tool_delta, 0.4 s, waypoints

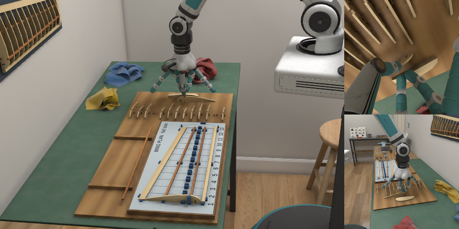R 5 778 1717, 0 100 0, 9 0 100, 12, tips 0 -14 146, 112 -37 129, 8 12 146, -9 11 147, -111 -36 131. Base. Camera 840, -2 46 89, 100 5 0

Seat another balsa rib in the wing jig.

R501500523500500500501t500500500i499500501m500500500r499501500l498499498 B500500500
